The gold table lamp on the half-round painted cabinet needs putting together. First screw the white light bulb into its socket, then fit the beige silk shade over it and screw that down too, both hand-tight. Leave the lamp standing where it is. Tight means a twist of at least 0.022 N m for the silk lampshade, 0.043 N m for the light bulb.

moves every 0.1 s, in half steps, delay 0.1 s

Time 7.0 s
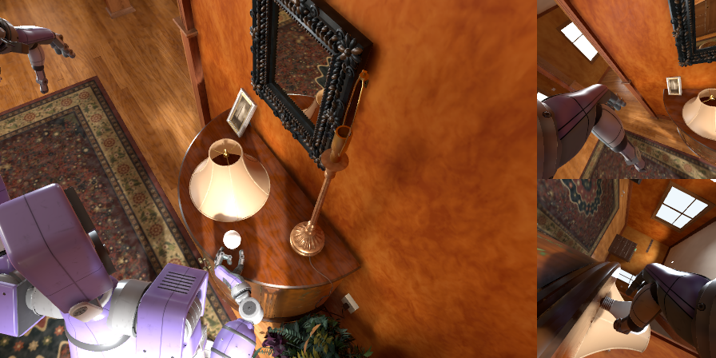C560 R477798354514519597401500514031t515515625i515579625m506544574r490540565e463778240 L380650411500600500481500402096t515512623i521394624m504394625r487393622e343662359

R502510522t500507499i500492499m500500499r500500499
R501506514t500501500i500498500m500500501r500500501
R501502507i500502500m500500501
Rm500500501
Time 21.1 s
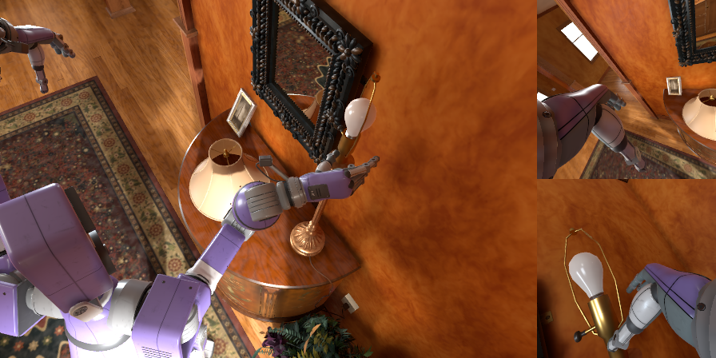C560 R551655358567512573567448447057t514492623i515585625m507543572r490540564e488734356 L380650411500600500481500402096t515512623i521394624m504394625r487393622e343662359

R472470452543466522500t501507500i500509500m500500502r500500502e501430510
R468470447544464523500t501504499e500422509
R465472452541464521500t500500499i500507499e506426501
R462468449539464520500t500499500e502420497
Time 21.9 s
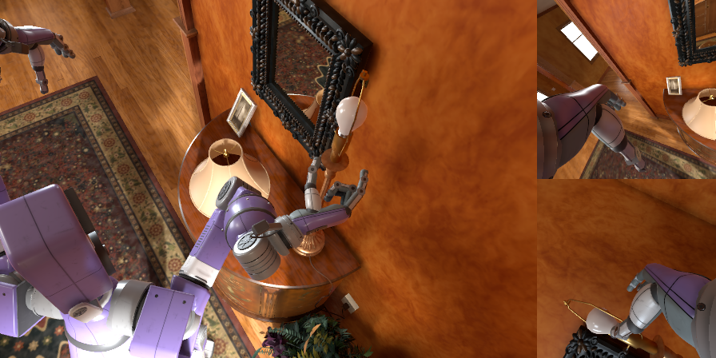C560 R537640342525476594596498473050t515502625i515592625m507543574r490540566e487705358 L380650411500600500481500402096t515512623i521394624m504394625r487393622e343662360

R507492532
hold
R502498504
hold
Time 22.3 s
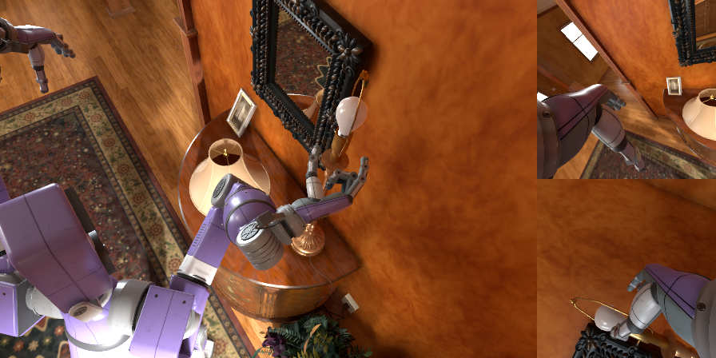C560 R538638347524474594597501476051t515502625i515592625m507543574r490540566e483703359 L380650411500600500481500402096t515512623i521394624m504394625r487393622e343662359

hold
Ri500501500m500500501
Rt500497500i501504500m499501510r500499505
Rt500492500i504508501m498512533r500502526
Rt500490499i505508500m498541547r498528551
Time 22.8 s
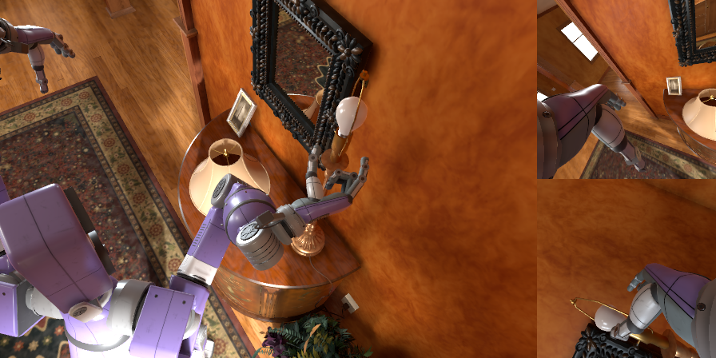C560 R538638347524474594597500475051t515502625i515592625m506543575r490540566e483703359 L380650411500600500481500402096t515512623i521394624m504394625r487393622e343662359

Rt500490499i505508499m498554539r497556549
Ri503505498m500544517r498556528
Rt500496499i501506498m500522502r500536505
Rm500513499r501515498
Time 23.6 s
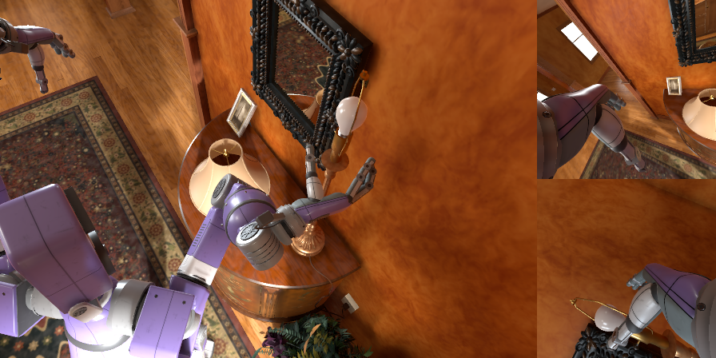C560 R538638347524474594597500475096t515488623i521602625m504605625r487605621e483703359 L380650411500600500481500402096t515512623i521394624m504394625r487393622e343662359

R510490535501500498500t500506501i500500499m500496500r500495500e526534494
R515488547t500506501i500500499m500494500r500495500e525536493
R517488551500494500500t500506500i500493499m500495500r500495500e514520496
R518484549500482500500t500504500m500495500r500495500
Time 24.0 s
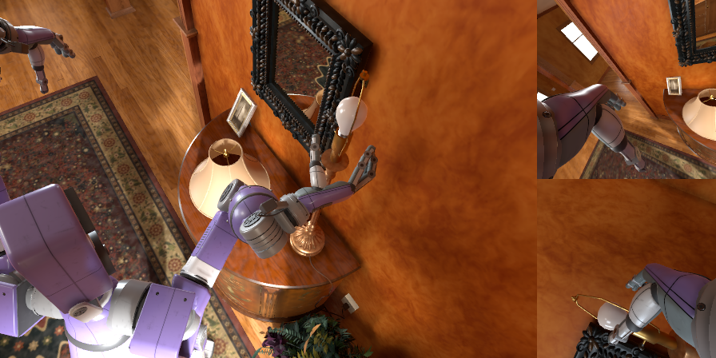C560 R540636354524474594597500475088t515495625i521597627m504600625r488600621e488709358 L380650411500600500481500402096t515512623i521394624m504394625r487393622e343662360

R518488540500468500500t500503500i501496498m500495500r500495500
R519492531500454500500t500504500i500500499m500495500r500495500
R519492527500446500500t500504500i500498500m500495500r500495500
R517494526500444500500t500504500i500497500m500495500r500495500
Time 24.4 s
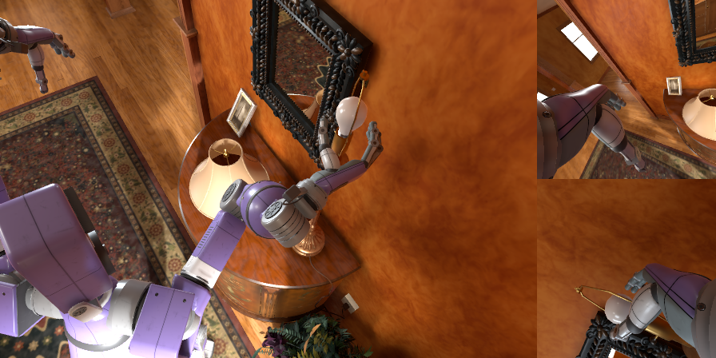C560 R543634363503474597600500497078t515500625i521592625m504594625r488594621e490705356 L380650411500600500481500402096t515512623i521394624m504394625r487393622e343662359

R513494521500452500500t500501500i500499500m500499500
R511496518500462500500t500505500i500496500m500499500r500494500
R507496511500476500500t500502500m500497500r500497500
Rt500507500i500495500m500491500r500495500
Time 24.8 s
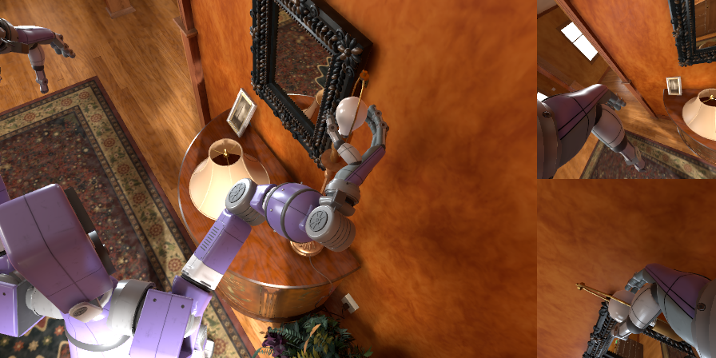C560 R544632368469474592595500532071t515504625i521589625m504590625r488588621e494697352 L380650411500600500481500402096t515512623i521394624m504394625r487393622e343662359

R501500498500498500500t500509500i500495500m500490500r500495500
Rt500504500i500495500m500495500r500495500
R500500500t500503500i500495500m500499500r500496500
Rt500501500i500499500m500499500r500495500
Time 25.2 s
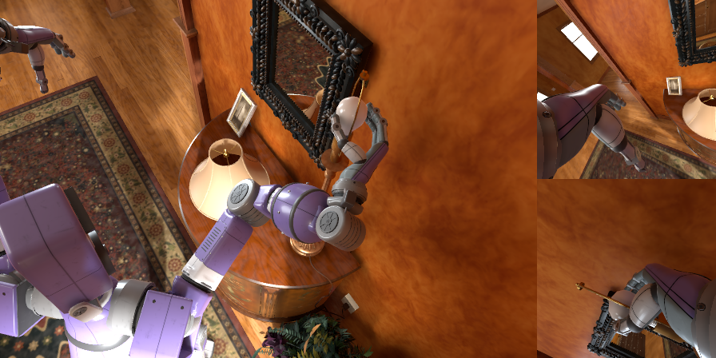C560 R545632368464474590593500537056t515511625i521583625m504582625r488582621e495696351 L380650411500600500481500402096t515512623i521394624m504394625r487393622e343662359

Rt500506500i500498500m500497500
hold
R497500501500518500500t500506499i500497500m500496499r500498500
R493502501500544500500i500496500
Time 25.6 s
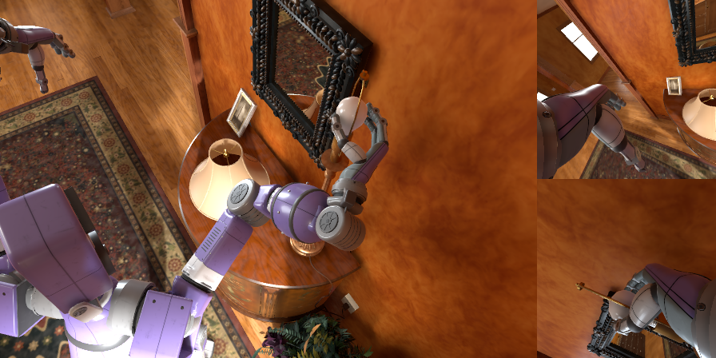C560 R545632368465474590593500537055t515512625i521582625m504582626r488578621e495696351 L380650411500600500481500402096t515512623i521394624m504394625r487393622e343662359

R487502499500562500500t500506499i500497500
R487500499500568500500t500507500m500498500
R488500500502570501500e486574517
R487500502502568501500e491572511
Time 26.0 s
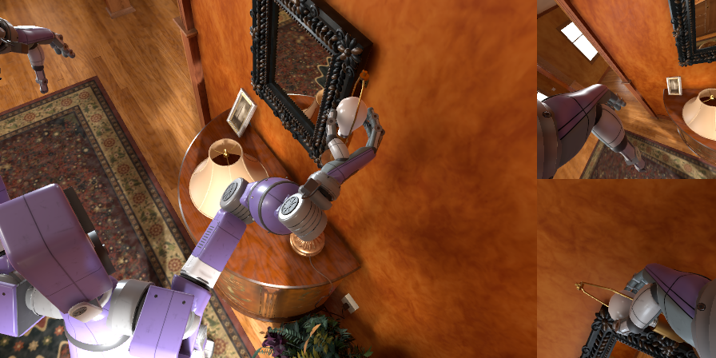C560 R544632368502475597600500498055t516511624i521581625m504581625r488577621e489705357 L380650411500600500481500402096t515512623i521394624m504394625r487393622e343662359

R488500505500566500500e491556508
R487500506500568500500e496548502
R489502507500568500500e504538498
R492500509500568500500e501524498
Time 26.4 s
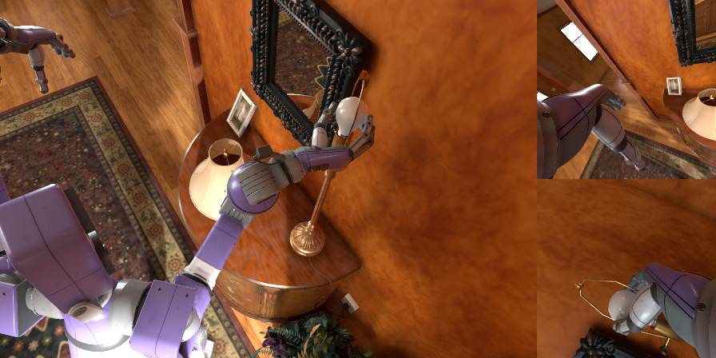C560 R543632368548474584587500450054t516512625i521581625m504581626r488577621e488718358 L380650411500600500481500402096t515512623i521394624m504394625r487393622e343662359

R493500508501552498500t500503500i500499500m500499500
Rt500499500i499500500m500501500r500501500
R500500500500506500500i500501500
R501500498t500498500i500502500m500502500r500502500
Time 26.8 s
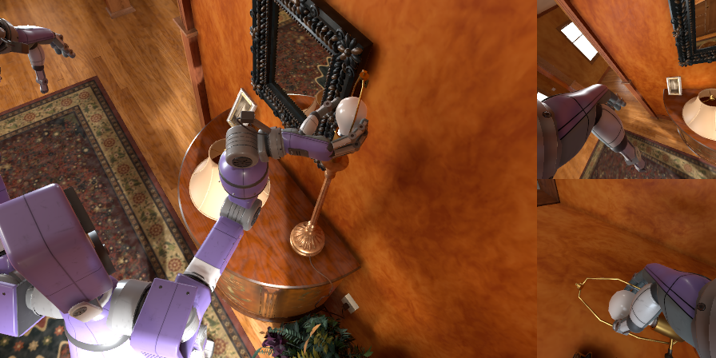C560 R543632369574473562564500423056t515511625i521582626m504582626r488577622e488721358 L380650411500600500481500402096t515512623i521394624m504394625r487393622e343662359

Rt500498500i500502500m500502500r500503500
Rt500496500i500504500m500504500r500504500
Rt500495500i500505500m500505500r500510500
hold
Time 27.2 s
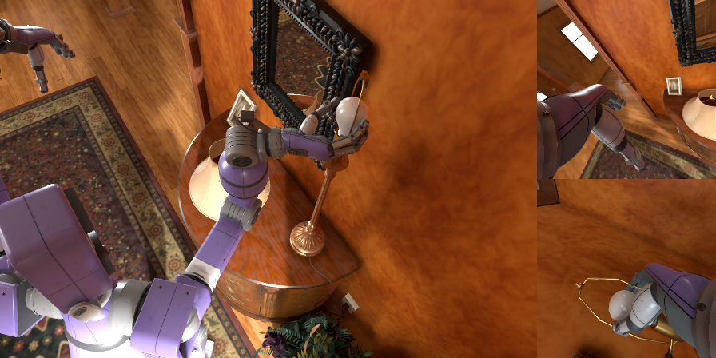C560 R543632369574474562564500423061t515509625i521585626m504585626r488580621e488721358 L380650411500600500481500402096t515512623i521394624m504394625r487393622e343662359

hold
hold
R504500498500482500500
R507500495500456500500
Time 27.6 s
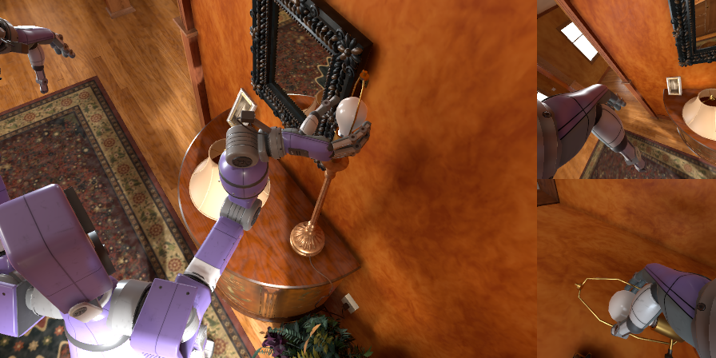C560 R543632369574474562564500423068t515505625i521588626m504588626r488589622e488721358 L380650411500600500481500402096t515512623i521394624m504394625r487393622e343662359

R509500492500438500500
R510500490500432500500e516476493
R511500493500430500500e525466489
R512500495498432499500e527460485
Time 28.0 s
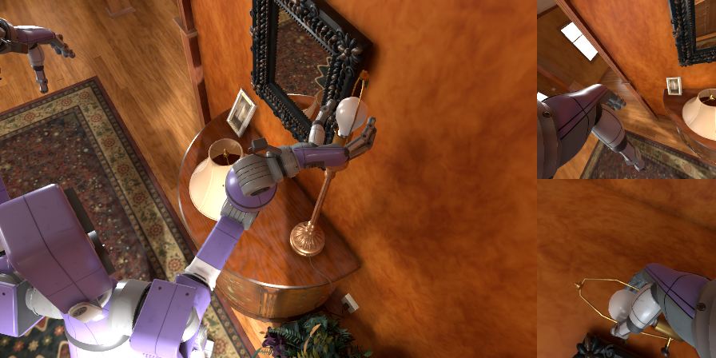C560 R543632368545474586589500454068t515505625i521588626m504588626r488589621e489718358 L380650411500600500481500402096t515512623i521394624m504394625r487393622e343662359

R513500498498432499500
R514498496500432500500
R513502501500432500500
R513500501500430500500r500499500
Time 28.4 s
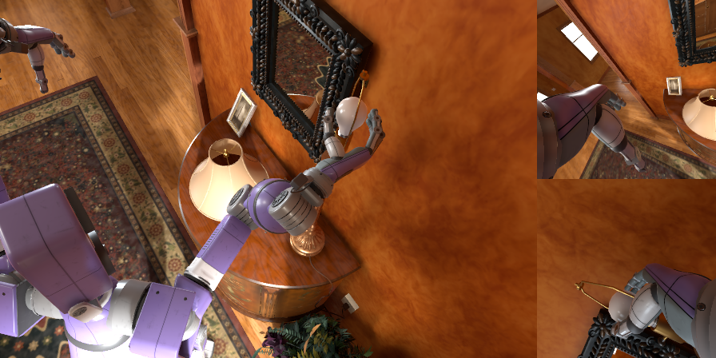C560 R544632368499474597600500501068t515505625i521588626m504588626r488589621e494709354 L380650411500600500481500402096t515512623i521394624m504394625r487393622e343662359

R509500500500448500500t500505500i500495500m500495500r500495500
R503500499500476500500t500509500i500491500
Rt500504500i500496500m500495500r500495500
Rt500504500i500496500m500495500r500495500
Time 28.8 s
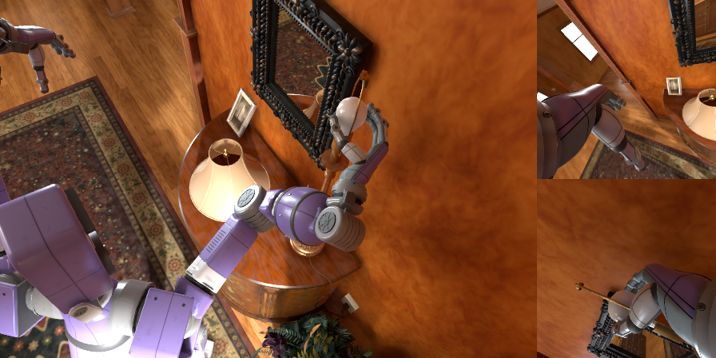C560 R545632368464474590593499537060t515509625i521584626m504585626r488585621e499700349 L380650411500600500481500402096t515512623i521394624m504394625r487393622e343662359

Rt500501500i500499500m500499500r500494500
Rt500505500i500496500m500499500
R498500499500518500500m500499499
R492500498499546502500t500506499i500496499m500498499r500498500
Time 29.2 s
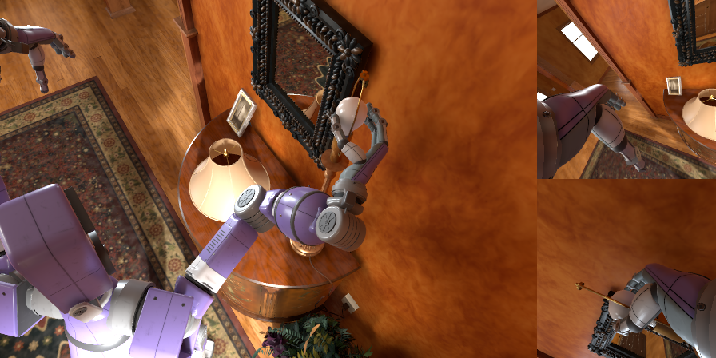C560 R545632368464474590593499537056t515511625i521582626m504583626r488579622e499700349 L380650411500600500481500402096t515512623i521394624m504394625r487393622e343662359

R487500499499564502500t500507499r500498500
R486500501500568500500i500496500m500498500
R487500502500568500500
R489500503500568500500
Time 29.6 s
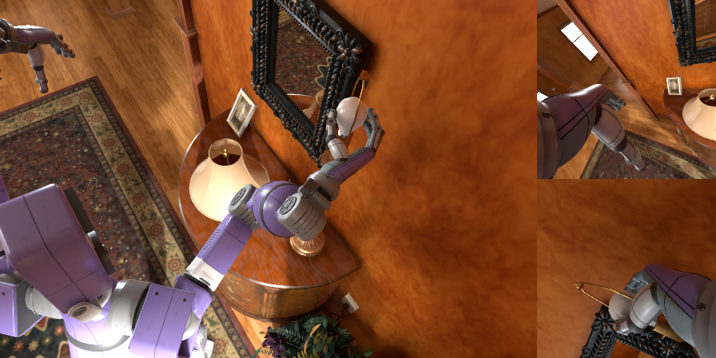C560 R544632368502474597600500498055t515512624i521582625m504582625r488577622e494709354 L380650411500600500481500402096t515512623i521394624m504394625r487393622e343662359

R488500505500568500500
R490502506500570500500
R491502508500568500500
R491502508500568500500e491522504
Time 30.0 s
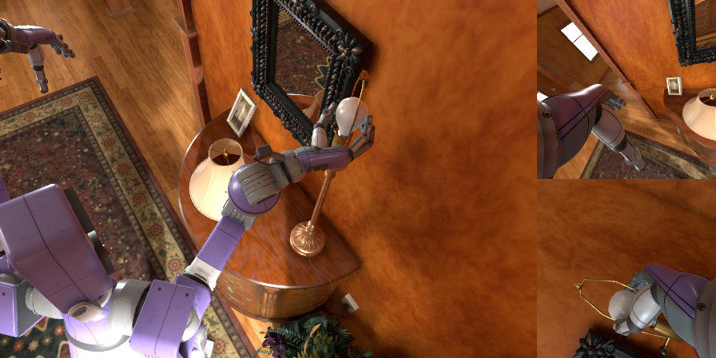C560 R543632368548474584587500450054t515512624i521581626m504581625r488577622e488718358 L380650411500600500481500402096t515512623i521394624m504394625r487393622e343662359

R493500508501550498500t500503500i500498500m500499500
R498500503501526498500t500499500i499500500m500500499
Ri500501500m500501500r500501500
Rt500498500i500502500m500502500r500502500
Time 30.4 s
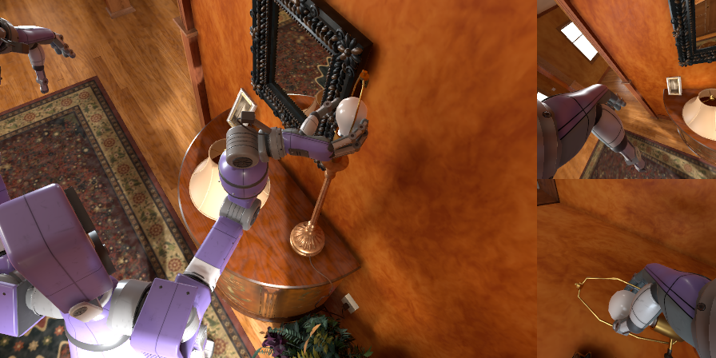C560 R543632369574474561564500423055t516511624i521582626m504582625r488577622e487721358 L380650411500600500481500402096t515512623i521394624m504394625r487393622e343662359

R500500500t500498500i500502500m500503500r500503500
Rt500496500i500503500m500504500r500504500
Rt500495500i500505500m500505500r500511500
Rr500509500
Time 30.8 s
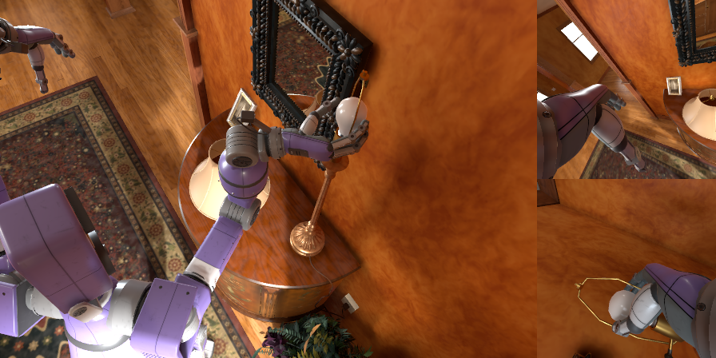C560 R543632369574474561564500423061t515509624i521584626m504585625r488580622e487721358 L380650411500600500481500402096t515512623i521394624m504394625r487393622e343662359

hold
hold
R504500498500482500500
R507500495499454502500
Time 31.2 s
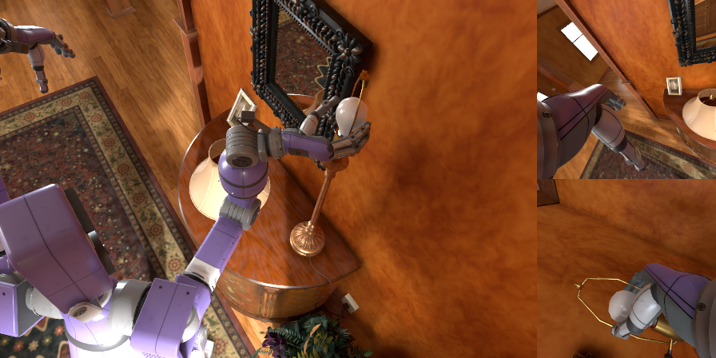C560 R543632369574474561564500423068t515505624i521588626m504589625r488589622e487721358 L380650411500600500481500402096t515512623i521394624m504394625r487393622e343662359

R510500490500436500500
R510500490500432500500e516476493
R511500493500432500500e525466489
R511500497498430499500
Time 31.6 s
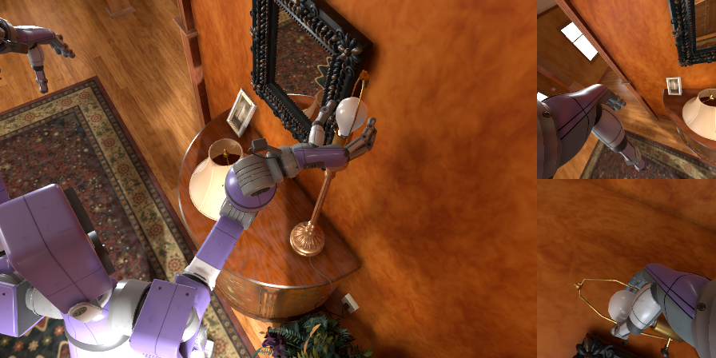C560 R543632368545474585588500453068t515505624i521588626m504589625r488589622e488718358 L380650411500600500481500402096t515512623i521394624m504394625r487393622e343662359

R513500498498430499500
R513498498500430500500
R512500500500432500500
R512500502500432500500t500502500i500501499m500499500r500499500
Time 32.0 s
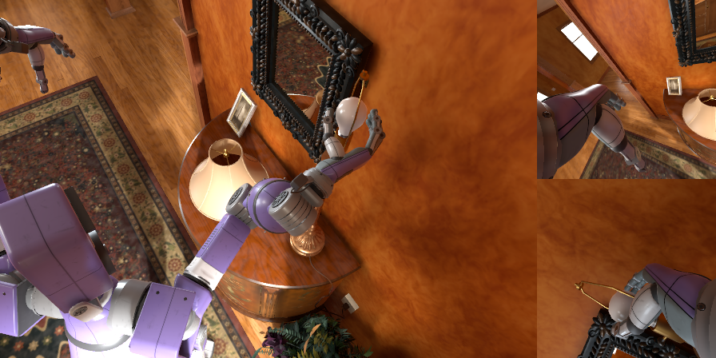C560 R544632368499474597600500501068t515505624i521588626m504589625r488589622e494708355 L380650411500600500481500402096t515512623i521394624m504394625r487393622e343662359

R511500501500450500500t500507500i500496499m500495500r500495500
R504500500500476500500i500495500
Rt500506500i500494500m500495500r500495500
Rt499505500i500494500m500495500r500495500
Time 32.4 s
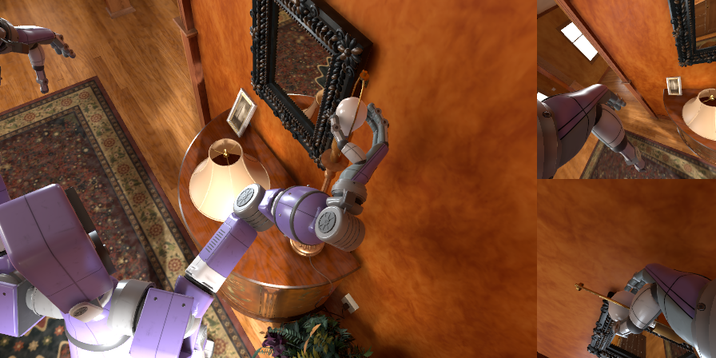C560 R545632368465473590593499537060t516510624i521585625m504585625r488585622e499700350 L380650411500600500481500402096t515512623i521394624m504394625r487393622e343662359

Rt500502500i500499500m500499500r500495500
Rt500505500i500498500
hold
Rt500507500i500496500m500498500r500498500
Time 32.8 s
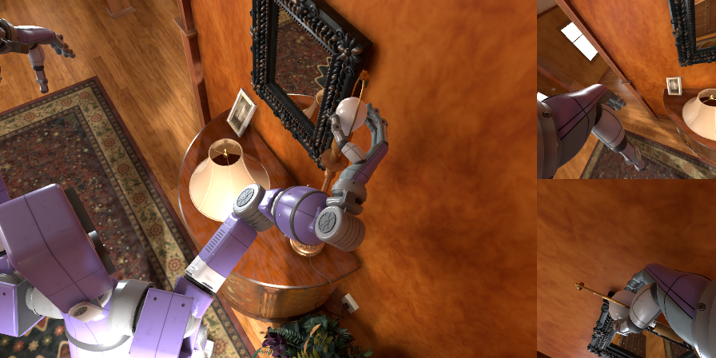C560 R545632368465474590593500536056t515512624i521582625m504583625r488579622e499700350 L380650411500600500481500402096t515512623i521394624m504394625r487393622e343662359

Rr500498500
Rm500497500
Ri500496500
R497502501500516500500r500499500
R493502501497544501500
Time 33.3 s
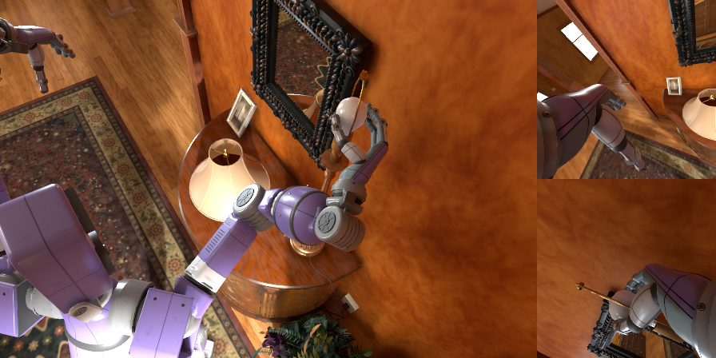C560 R545632368465474590593500536054t515512625i521582625m504582625r488578622e499700350 L380650411500600500481500402096t515512623i521394624m504394625r487393622e343662359

R488502500497562501500
R487502502500568500500
R489502503500568500500
R489502503500568500500
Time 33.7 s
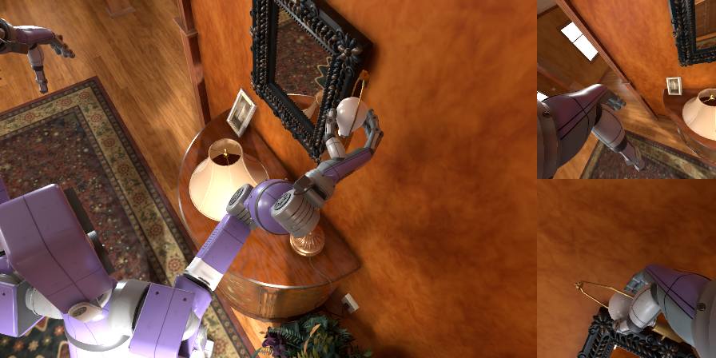C560 R544633368508475596600500492054t516512625i521581625m504582625r488577622e494709355 L380650411500600500481500402096t515512623i521394624m504394625r487393622e343662359

R488500505500568500500
R489502507503568499500
R491502508501568498500e483532506
R492500509500568500500m500499500e491522504
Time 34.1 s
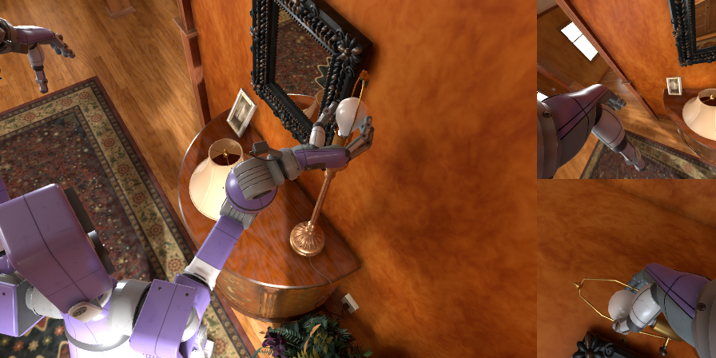C560 R543633368553474581584500445054t516512625i521581625m504582625r488577622e488718358 L380650411500600500481500402096t515512623i521394624m504394625r487393622e343662359

R493500508500552500500t499503500i500499500
Rt500499500i500501500m500501500
R502500501500506500500r500501500
Rt500498500i500501500m500502500r500502500
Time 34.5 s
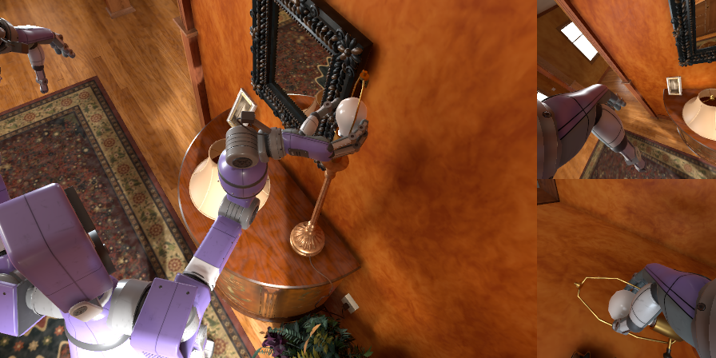C560 R543633369574474562564500423056t516511625i521582625m504583626r488577622e486721359 L380650411500600500481500402096t515512623i521394624m504394625r487393622e343662359

Rt500498500i500502500m500503500r500503500
Rt500497500i500504500m500504500r500504500
Rt499495500i500505500m500505500r500510500
R500500500
hold
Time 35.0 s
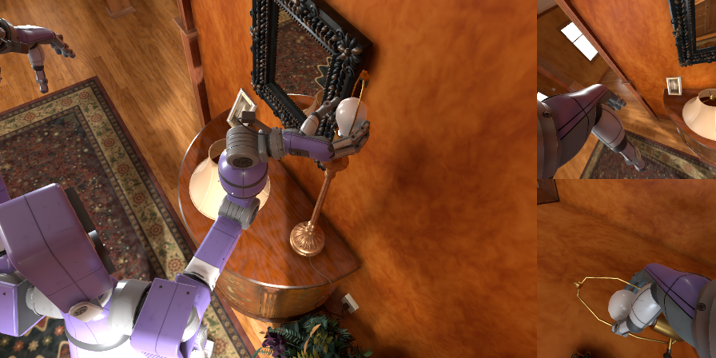C560 R543633369574474562564500423064t516507625i521586625m504587626r488583622e486721359 L380650411500600500481500402096t515512623i521394624m504394625r487393622e343662359

hold
R503500499500482500500
R507500495500456500500
R510500490500438500500
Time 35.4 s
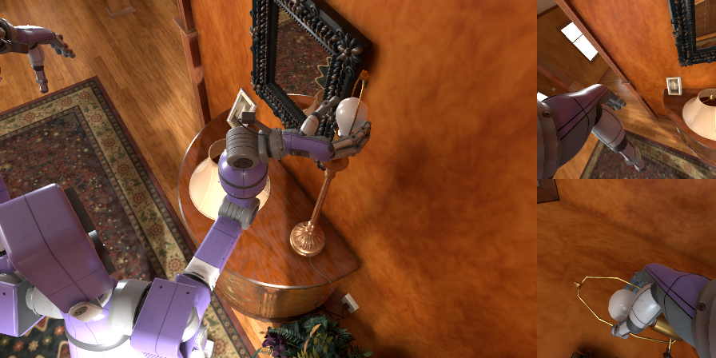C560 R543633369571475565568500426068t516505625i521588625m504589626r488589622e486721359 L380650411500600500481500402096t515512623i521394624m504394625r487393622e343662359

R510500490500432500500e517474491
R511500493500430500500e526464487
R512500495500430500500e527456485
R513502498500432500500e528452484
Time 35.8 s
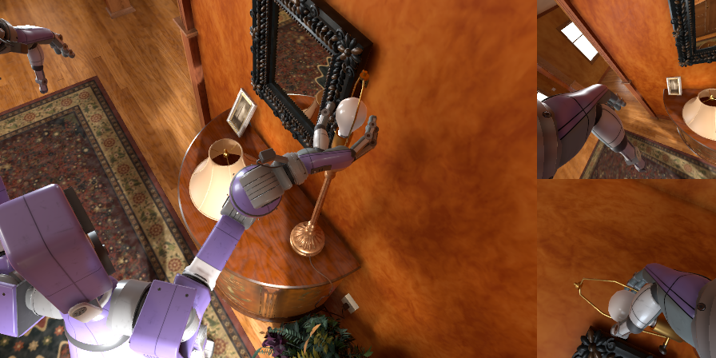C560 R544633368533474591594500465068t516505625i521588625m504589626r488589622e489716357 L380650411500600500481500402096t515512623i521394624m504394625r487393622e343662359

R513498498500432500500
R513500501499430502500
R513500501500430500500m500499500
R509500500500450500500t499505500i500495500m500495500r500495500
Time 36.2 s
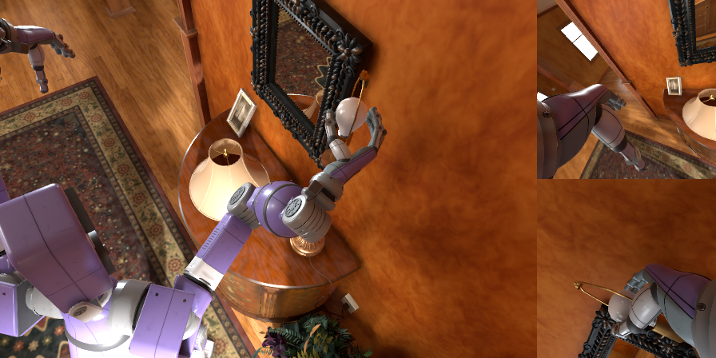C560 R544633368485474596599500515068t516505625i521588625m504589626r488589622e495705353 L380650411500600500481500402096t515512623i521394624m504394625r487393622e343662359

R504500500500476500500t499510500
Ri500495500m500495500r500495500
Rt500503500i500495500m500495500r500495500
R500500500t500499500i500499500m500499500r500494500
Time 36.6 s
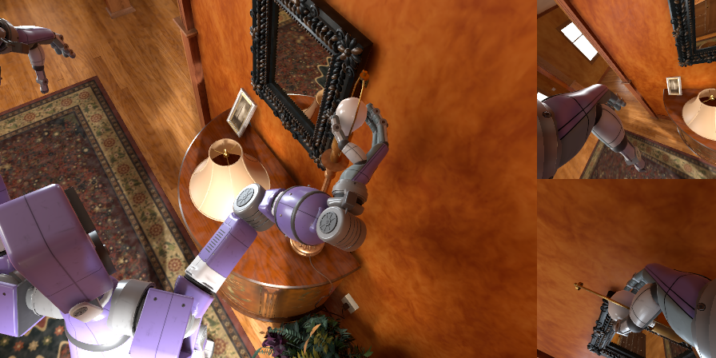C560 R545633368464474590593500537057t515511625i521583625m504584626r488584622e498700350 L380650411500600500481500402096t515512623i521394624m504394625r487393622e343662359

Rt501504500i499497500
R497500501500518500500r500498500
R491500500500544500500t501506499i500497499m500498499r500498500
R487500499500562500500t500506499i500497499
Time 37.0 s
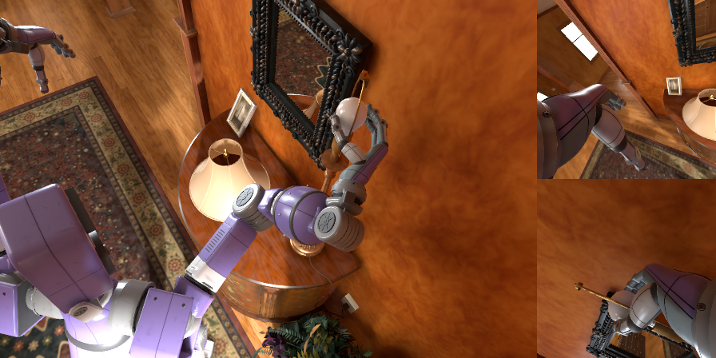C560 R545633368469474591595500532056t515511625i521581626m504583626r488579622e498701351 L380650411500600500481500402096t515512623i521394624m504394625r487393622e343662359

R487500502500568500500i500496500m500497500r500498500
R487500502500570500500t500507500i500495500r500498500
R487500502500568500500
R488502505500568500500
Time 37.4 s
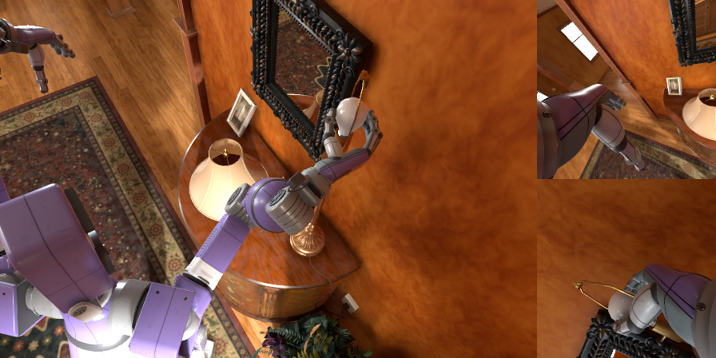C560 R544633368507474596600500492055t515511624i521581625m504581625r488577622e492712356 L380650411500600500481500402096t515512623i521394624m504394625r487393622e343662359

R489502507500568500500
R491500508500570500500e482532508
R490500510500568500500e489522503
R493500508501550498500t500503500i500498500m500499500
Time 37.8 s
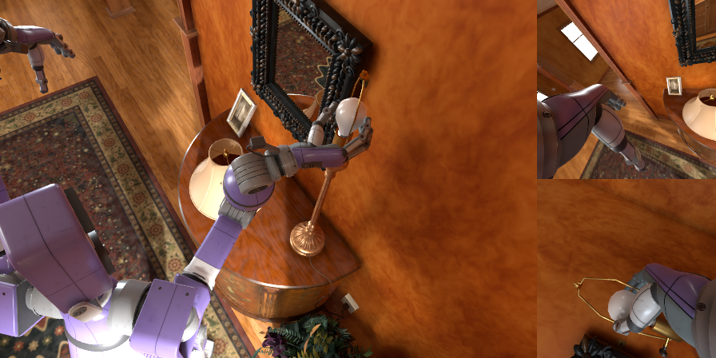C560 R543633368558475578580500440054t515511625i521581625m504581626r488576622e486720359 L380650411500600500481500402096t515512623i521394624m504394625r487393622e343662359

R497500505501526498500t500499500i500501500m500501500r500501500
hold
Rt500498500i500502500m500502500r500502500
Rt500498500i500502500m500502500r500503500
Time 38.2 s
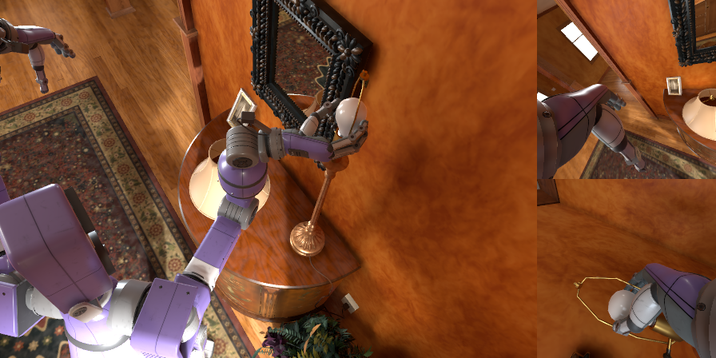C560 R543633369574474562564500423057t515510625i521582625m504582626r488577622e486722359 L380650411500600500481500402096t515512623i521394624m504394625r487393622e343662359

Rt500496500i500503500m500504500r500504500
Rt500495500i500505500m500506500r500510500
Rr500510500
Rt500498500
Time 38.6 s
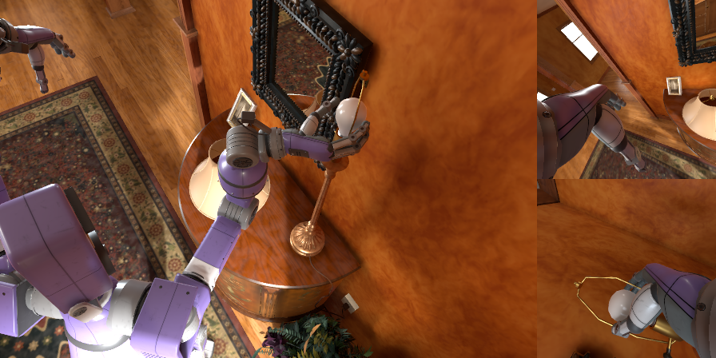C560 R543633369574474562564500423066t515506625i522587625m504587626r487585622e486722359 L380650411500600500481500402096t515512623i521394624m504394625r487393622e343662359

hold
R504500498500482500500
R507500495499454502500
R509500492499438502500
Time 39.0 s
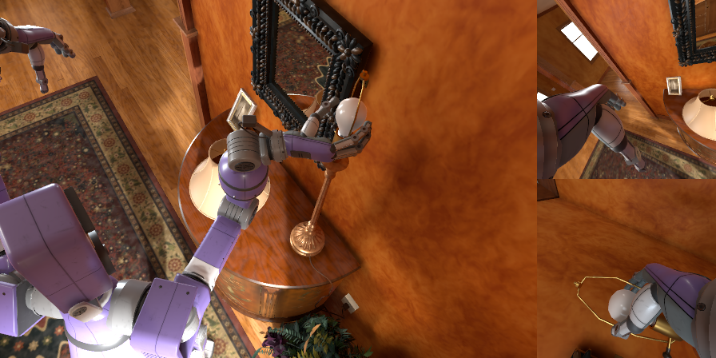C560 R543633369568474568571500429069t515505625i522588625m504589626r487589622e486721359 L380650411500600500481500402096t515512623i521394624m504394625r487393622e343662359

R510500490500432500500e517472494
R511500493500432500500e525464489
R512500495500432500500e528456486
R511498497500430500500
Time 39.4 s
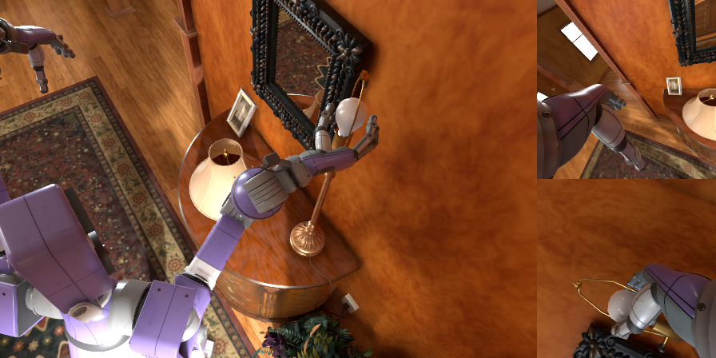C560 R544633368528475592596500471069t515505625i522588625m504589626r487590622e488716358 L380650411500600500481500402096t515512623i521394624m504394625r487393622e343662359

R513502498500432500500
R513500498500430500500
R513500501500430500500i499499500m500499500
R511500501500448500500t500505500i499495500m500495500r500494500
